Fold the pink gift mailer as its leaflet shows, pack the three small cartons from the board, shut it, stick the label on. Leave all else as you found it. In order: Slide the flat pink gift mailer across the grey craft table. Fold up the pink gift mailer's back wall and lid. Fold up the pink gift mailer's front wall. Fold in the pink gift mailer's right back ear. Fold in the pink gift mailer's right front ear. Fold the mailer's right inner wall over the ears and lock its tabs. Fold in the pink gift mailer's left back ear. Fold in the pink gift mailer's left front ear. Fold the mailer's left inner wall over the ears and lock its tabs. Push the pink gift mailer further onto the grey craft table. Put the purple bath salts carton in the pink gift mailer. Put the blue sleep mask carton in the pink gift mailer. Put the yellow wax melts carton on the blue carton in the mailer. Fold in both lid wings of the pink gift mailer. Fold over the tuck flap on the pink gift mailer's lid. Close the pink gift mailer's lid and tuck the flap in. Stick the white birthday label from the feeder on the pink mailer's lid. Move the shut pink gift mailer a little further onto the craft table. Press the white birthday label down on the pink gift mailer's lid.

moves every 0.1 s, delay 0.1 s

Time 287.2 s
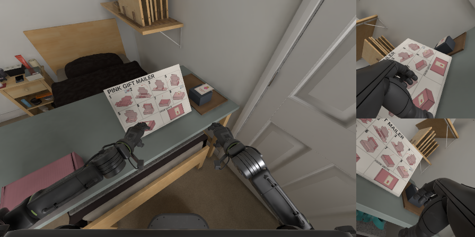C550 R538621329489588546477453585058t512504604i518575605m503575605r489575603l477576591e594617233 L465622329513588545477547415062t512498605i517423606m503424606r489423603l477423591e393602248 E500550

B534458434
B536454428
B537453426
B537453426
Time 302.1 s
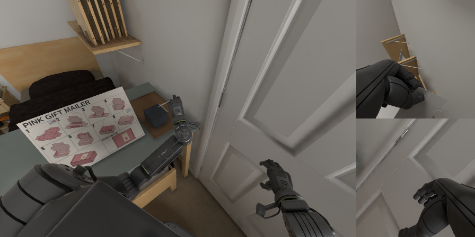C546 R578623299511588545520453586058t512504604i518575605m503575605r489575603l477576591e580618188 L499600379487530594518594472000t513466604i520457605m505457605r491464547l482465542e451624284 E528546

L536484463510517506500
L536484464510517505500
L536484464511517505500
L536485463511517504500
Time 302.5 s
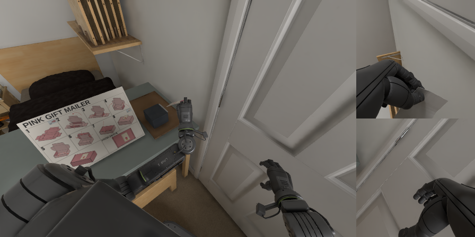C546 R578623299511588545520453586058t512504604i518575605m503575605r489575603l477576591e580618188 L511594368503520598507598480000t513466604i520457605m505457605r491464547l482465542e448625282 E528546

L536485463511517504500
L536485463511517504500
L535485463512516503500
L535486463512516503500
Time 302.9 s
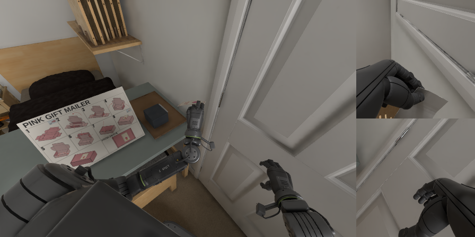C546 R578623299511588545520453586058t512504604i518575605m503575605r489575603l477576591e580618188 L524589356521508597500600491000t513466604i520457605m505457605r491464547l482465542e446625282 E528546

L535486463513516502500
L536486462513516501500
L535486462513516501500
L535486462513516500500
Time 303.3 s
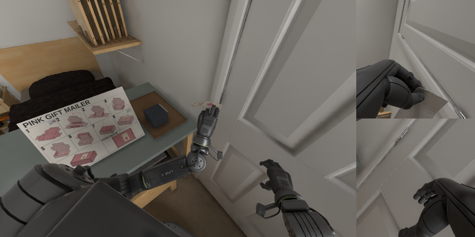C546 R578623299511588545520453586058t512504604i518575605m503575605r489575603l477576591e580618188 L536584343537496593498600506000t513466604i520457605m505457605r491464547l482465542e447624285 E528546

L533487464512515500500
L524490474509511500500
hold
hold
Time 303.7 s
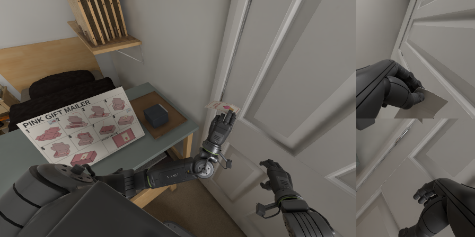C546 R578623299511588545520453586058t512504604i518575605m503575605r489575603l477576591e580618188 L546580333550485585499598518000t513466604i520457605m505457605r491464547l482465542e450622289 E528546

hold
hold
hold
B499501500
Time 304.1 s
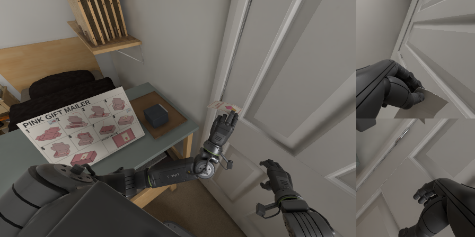C546 R578623299511588545520453586058t512504604i518575605m503575605r489575603l477576591e580618188 L547579332551484584499598519000t513466604i520457605m505457605r491464547l482465542e450622290 E528546

B494503501
B487506502
B480509504
B474513505
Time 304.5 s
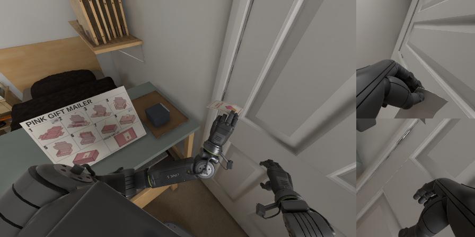C546 R577623298510589545520453586058t512504604i518575605m503575605r489575603l477576591e580618188 L547579332551484584499598519000t513466604i520457605m505457605r491464547l482465542e450622290 E528546

L497499498 B468516506
B463519507
B457521508
B452523509
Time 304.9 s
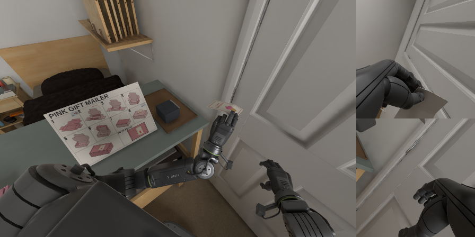C546 R577623298510588545520453586058t512504604i518575605m503575605r489575603l477576591e582618189 L547579332551484584499598519000t513466604i520457605m505457605r491464547l482465542e452622291 E528546

B448525510
B444527511
B441529511
B438530511
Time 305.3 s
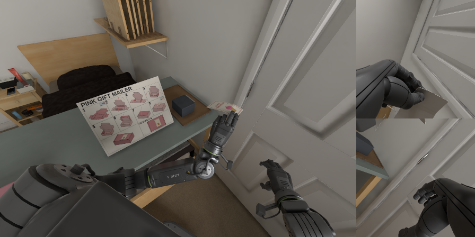C546 R578623299511588545520453586058t512504604i518575605m503575605r489575603l477576591e580618188 L547579332551484584499598519000t513466604i520457605m505457605r491464547l482465542e450622290 E528546

B436530512
L499499499 B435531512
B435532512
B435531512
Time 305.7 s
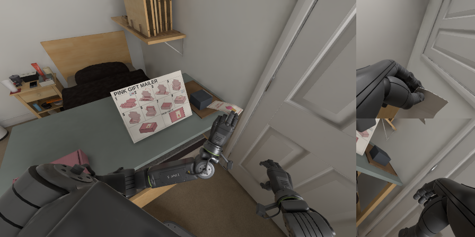C546 R578623299511588546520453586058t512504604i518575605m503575605r489575603l477576591e583618190 L547579332551484584499598519000t513466604i520457605m505457605r491464547l482465542e453622292 E528546

B436530512
B438530512
B440529511
B443528511
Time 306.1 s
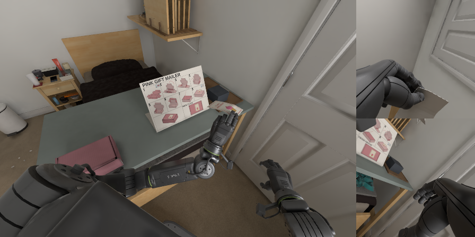C546 R578623299511588546520453586058t512504604i518575605m503575605r489575603l477576591e583618190 L547579332551484584499598519000t513466604i520457605m505457605r491464547l482465542e454622292 E528546

B447526510
B451524509
Lt497491496m500502499 B455522508
B461519507
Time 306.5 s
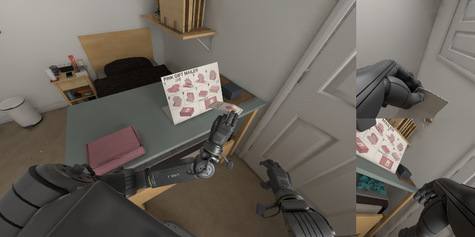C546 R578623299511588545520453586058t512504604i518575605m503575605r489575603l477576591e583618190 L547579332551484584499598519000t513466604i520457605m505457605r491464547l482465542e453622292 E528546

B467516506
B472513505
Lt500492497m500504498 B478511504
B485508503
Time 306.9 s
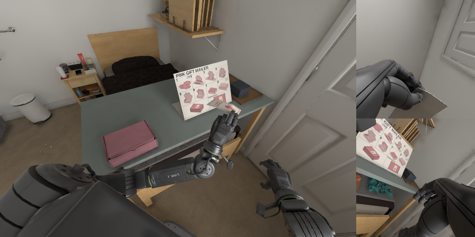C546 R578623299511588546520453586058t512504604i518575605m503575605r489575603l477576591e582618189 L547579332551484584499598519000t511465603i520457605m505455605r491464547l482465542e452622291 E528546

B492504502
B497503502
B496510503
B490522507
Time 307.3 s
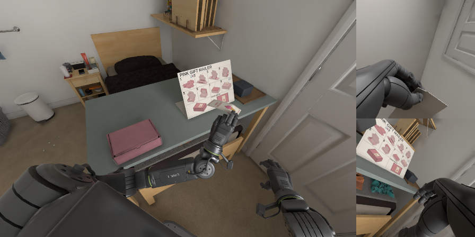C546 R578623299511588546520453586058t512504604i518575605m503575605r489575603l477576591e580618188 L547579332551484584499598519000t511465603i520457605m506455605r491464547l482465542e450622290 E528546

B483534511
B479544514
Lt501492497m499505498 B475551516
B473555517
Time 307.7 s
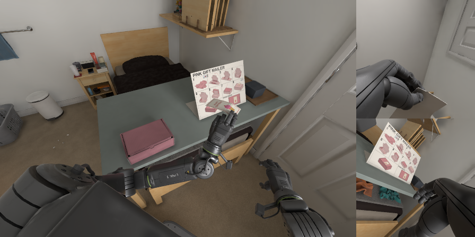C546 R577623299511588546520453586058t512504604i518575605m503575605r489575603l477576591e582618188 L546579332551484584499598519000t511465603i520457605m506455605r491464547l482465542e453622290 E528546

B473555518
B475553517
B477548516
Lt502491497 B480541513
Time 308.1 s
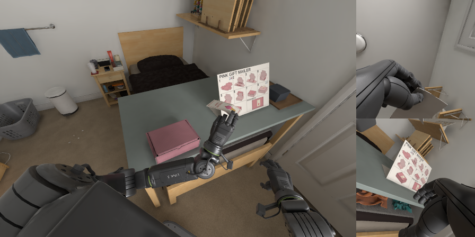C546 R578623299511588545520453586058t512504604i518575605m503575605r489575603l477576591e584618187 L547579332551484584499598519000t511466604i520457605m505456605r491464547l482465542e454622290 E528546

B485531510
B491520506
hold
hold
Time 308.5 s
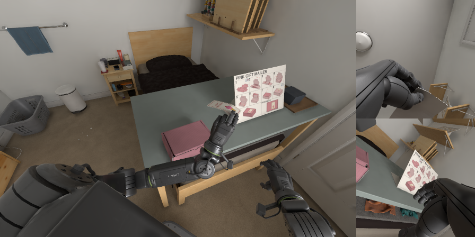C546 R579623299511588545520453586058t512504604i518575605m503575605r489575603l477576591e583618188 L548579332551484584500598519000t512466604i520457605m505456605r491464547l482465542e453622290 E528546

hold
hold
hold
hold
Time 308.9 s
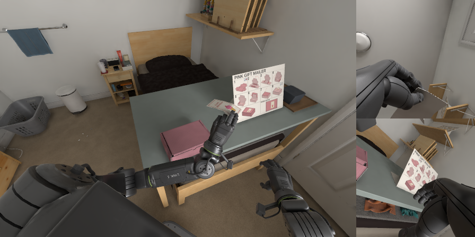C546 R577623299510588545520453586058t512504604i518575605m503575605r489575603l477576591e580618188 L547579332551484584499598519000t512466604i520457605m505456605r491464547l482465542e450622290 E528546

hold
Lt503491497m500505497
hold
hold
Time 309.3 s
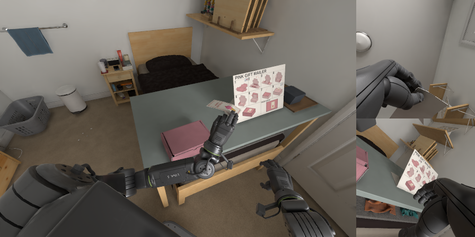C546 R578623299511588545520453586058t512504604i518575605m503575605r489575603l477576591e580618188 L547579332551484584499598519000t512466604i520457605m505456605r491464547l482465542e450622290 E528546

hold
R495497512498493500500 L491506503496505503500
R493494525495486499500 L484513507492509506500
R490492535493480499500 L479519510488513508500
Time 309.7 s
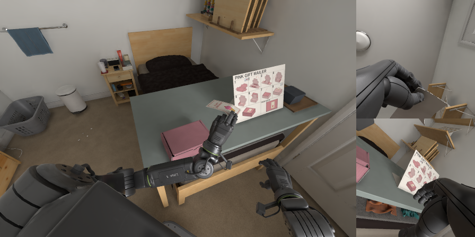C546 R577623301509589545517454587058t512504604i518575605m503575605r489575603l477576591e581618189 L546580333554487583498599517000t512466604i520457605m506456605r491464547l482465542e449622290 E528546

R489491538492478498500 L477521511487514509500
R488492538492478498500 L477521511488514510500
R487492538493477498500 L477522510488514511500
R486492538493477498500 L476522510489514511500
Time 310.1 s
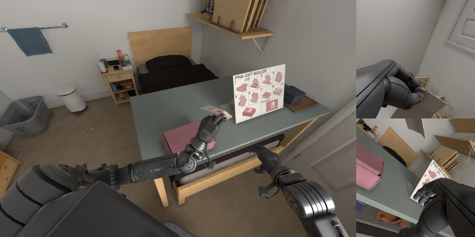C546 R573621313501593538494462592058t512504604i518575605m503575605r489575603l477576591e593614204 L540588336566504575489599504000t512466604i520457605m506456605r491464547l482465542e436619292 E528546

R485493538493477497500 L477523511489514512500
R484494538493477497500 L477524512489513512500
R483495538494477496500 L478526513489513513500
R482496538494477496500 L478528513490513514500
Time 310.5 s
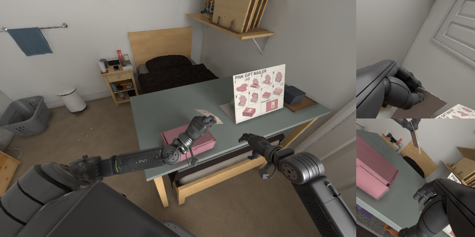C546 R568619326495596528466472590058t512504604i518575605m503575605r489575603l477576591e600606226 L532598340576525560474596493000t512466604i520457605m506456605r491464547l482465542e419608296 E528546

R481496537494478495500 L479529514491513515500
R480497537494478495500 L479532514491512516500
R480498536495478494500 L480535515491511516500
R479499536496477494500 L482539516492509516500
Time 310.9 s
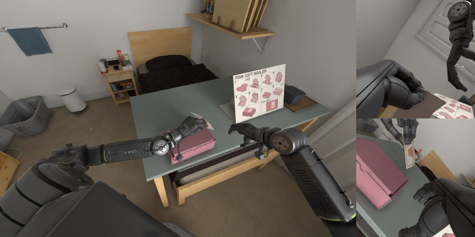C546 R561619339495598520443480580058t512504604i518575605m503575605r489575603l477576591e598600244 L526609344578543545457589488000t512466604i520457605m506456605r491464547l482465542e411597301 E528546

R479500535496477493500 L485539515493507515500
R478501535496478493500 L490528511495504511500
R478501533497479493500 L494515505
R484501523498485495500
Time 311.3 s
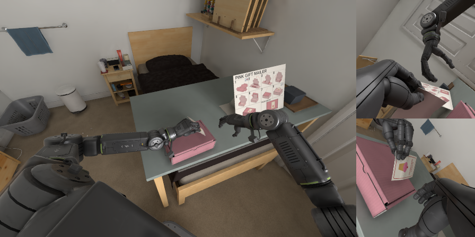C546 R555619349497599515426488566058t512504604i518575605m503575605r489575603l477576591e593594256 L522619348574556538445582486000t512466604i520457605m506456605r491464547l482465542e409592305 E528546

R491499512
L501499498
hold
hold
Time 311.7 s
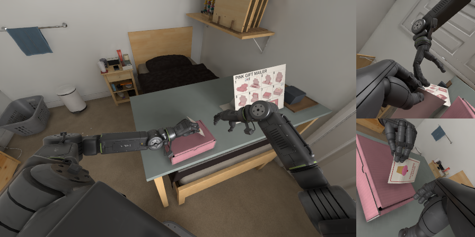C546 R552619353499599513419492558058t512504604i518575605m503575605r489575603l477576591e587589264 L521620348573557537444582486000t512466604i520457605m506456605r491464547l482465542e409591305 E528546

Lt504491497
hold
hold
L501499498
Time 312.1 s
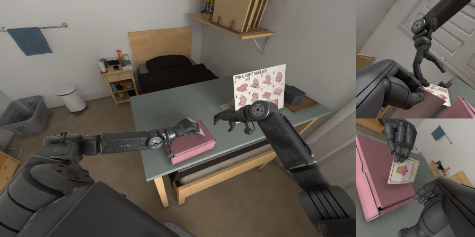C546 R552619354499599513419492558058t512504604i518575605m503575605r489575603l477576591e587589265 L521620348573557537444582486000t513466604i520457605m506456605r491464547l482465542e409591305 E528546

L502499498
hold
L501499498
hold
hold
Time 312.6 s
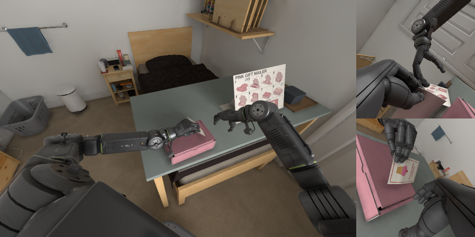C546 R552619354499599513419492558058t512504604i518575605m503575605r489575603l477576591e587589264 L522620348573557537444582486000t513466604i520457605m506456605r491464547l482465542e409592305 E528546

hold
R490502503500498499500e497491508 L498505497500499500500
R479505507499496497500e491486515 L496511496500497500500
R471506511498494496500e482483521 L495517495
R468507512497494495500 L495519495500497500500
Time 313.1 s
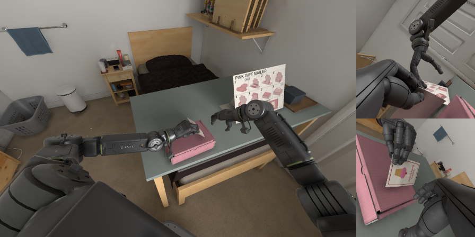C546 R547621356501599512417494555058t512504604i518575605m503575605r489575603l477576591e584586268 L521623347573557539444582484000t513466604i520457605m506456605r491464547l482465542e409593304 E528546

R468507512497493495500 L494518494
R468508512497493495500 L492518493
R468508511498493495500e465485522 L491517493
R467509510498494496500e466482521 L491517493
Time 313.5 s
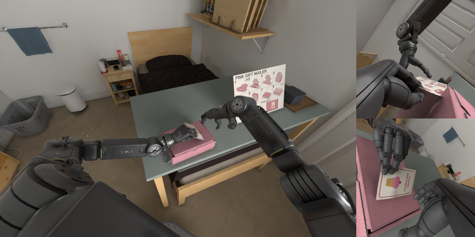C546 R538624360505599509413500549058t512504604i518575605m503575605r489575603l477576591e577583274 L519629346572557540445582484000t513466604i520457605m506456605r491464547l482465542e409594303 E528546

R468511506498495496500e469484517 L492517494
R470515502499496497500e474489512 L494516494
R473518496e482497506 L496511496
R476520492e489502502 L499506497
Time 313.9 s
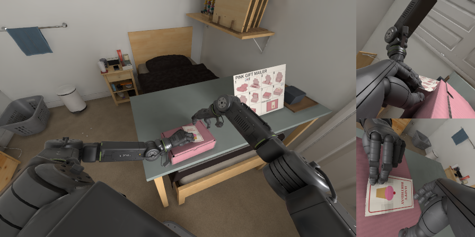C546 R528628362509599507410505544058t512504604i518575605m503575605r489575603l477576591e567578279 L516634344572557540445582484000t513466604i520457605m506456605r491464547l482465542e409594302 E528546

R484515492e494504501
Re497502500
hold
hold
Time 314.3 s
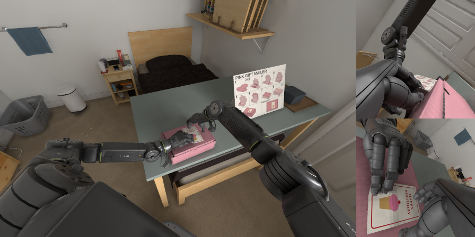C546 R523633360509599507410505544058t512504604i518575605m503575605r489575603l477576591e565579280 L516635344572557540445582484000t513465604i520457605m506456605r491464547l482465542e409595302 E528546

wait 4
R501498498
hold
hold
R501499498
hold
hold
L501500498500498500500
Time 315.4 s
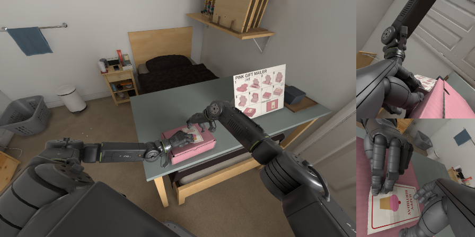C546 R523633360509599507410505544058t512504604i518575605m503575605r489575603l477576591e565579280 L516635344572557540445582484000t513465604i520457605m506456605r491464547l482465542e409595302 E528546

L501499498500496500500
L501499498500494500500
L501499498500494500500
L501499498500493500500
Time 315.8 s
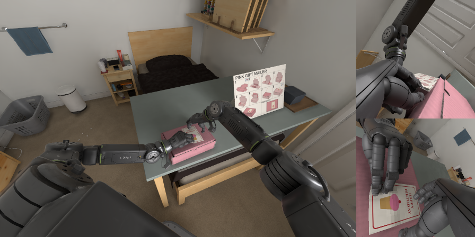C546 R523633360509599507410505544058t512504604i518575605m503575605r489575603l477576591e565579280 L516635344570557543445582481000t513465604i520457605m506456605r491464547l482465542e409596301 E528546

L501499498500494500500
L501499498500495500500t502492497m499505497
hold
hold
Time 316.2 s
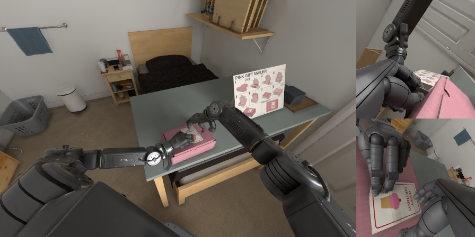C546 R523633360509599507410505544058t512504604i518575605m503575605r489575603l477576591e565579280 L516635344567557547447582477000t513465604i520457605m505456604r491464547l482465542e409599298 E528546

hold
hold
R500505498
R499512497e497500501
R498517496e497499501 L500501499
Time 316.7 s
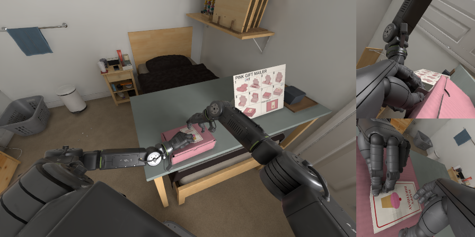C546 R523633360509599507410505544058t512504604i518575605m503575605r489575603l477576591e565579280 L516635344567557547447582477000t513466604i520457605m505456604r491464547l482465542e409599297 E528546

R498517495e497499501 L500503499
R499512496e496500501
hold
hold
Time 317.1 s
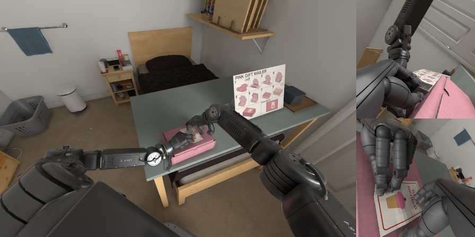C546 R522637360509599508410505544058t511504604i516574605m503575605r489575603l477576591e565579281 L516635344567557548447582477000t513465604i520457605m505456604r491464547l482465542e409599298 E528546

Rt503500500 Li498507497
hold
R502509498t504501501i503501501
hold
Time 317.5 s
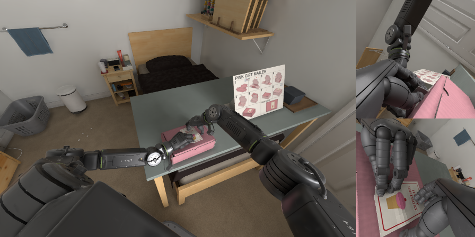C546 R522637360509599508410504544058t511503604i516574605m503575605r489575603l477576591e565578281 L516636345567557548447582477000t513464603i520456605m505456604r491464547l482465542e409600298 E528546

hold
R501508498t504501500i503501500 L501500499t501497499i499504499m500503499
R501506498t505501500i503501500 L501499499t499500500i500501500m500501500
R501505498i504502500 L501498499t500501500i500499500m500499500
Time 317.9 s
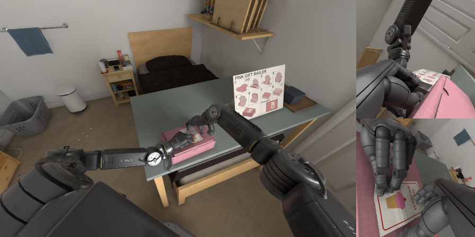C546 R522637360509599508410504544058t511504604i517574605m503575605r489575603l477576591e565578281 L516636345567557548447582477000t513464603i520456606m505455605r491464547l482465542e409600298 E528546

R501503497 L500497499t500502500i500498500m500498500
L500496499t500503500i500498500m500498500
L500495499t500504500i500497500m500497500
Ri502501501 L500495499t500511501i500490500m500491500r500501503l500500501
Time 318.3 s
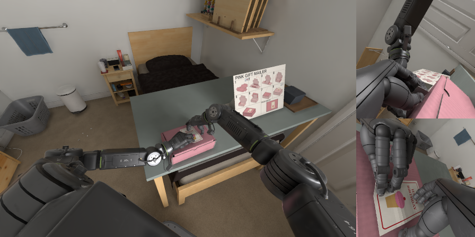C546 R522636360509599508410505544058t512504604i518575605m503575605r489575603l477576591e565578280 L516635344567557547447581477000t512467603i520454606m505453605r491464547l482465542e409599297 E528546

L501495498t500514501i500490500m500491500l500501504
L502496495t501514500r500502506
Ri501500500 L503498492t501513500r500500504l501501505
L504500489t502512501r500500502
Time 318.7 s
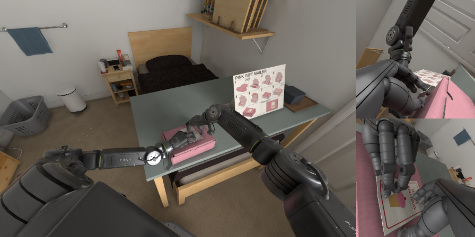C546 R522636360509599508410504544058t514504604i519575606m503575605r489575603l477576591e565578280 L516633344567557548447582477017t511474603i520445606m505445605r491465550l481466545e408599297 E528546

L505501487t504512501m500499500r500500502l501501503
Rt501500500i499500500 L505501486t506511502l500500501
L506501485t509511502r500500502l500500501
Rt500501501 L506502484t512511502l500500501
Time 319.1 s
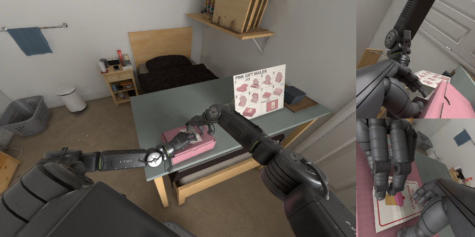C546 R522636359508599507410504543058t514504604i520574606m503575605r489575603l477576591e566578280 L517633341567557548447582477022t505478602i520444606m505444605r491466554l482467549e409600296 E528546

Ri498501500 L506502484t514510502r500500501
Rt498502501 L506503485t513511502
Rt497503500i499500500 L506503487r500501501
Rt495504500i500499500 L505503490t510512502
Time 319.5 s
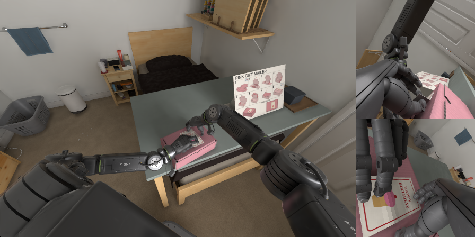C546 R522637360509599507410505544061t517501605i518575606m503575605r489575603l477576591e565578280 L519633337567557548447582477021t512477603i520444606m505443605r491466555l482467550e409602294 E528546

Rt495505500
Rt496505500 Lt509514503
hold
Rt497505500 Lt508515502
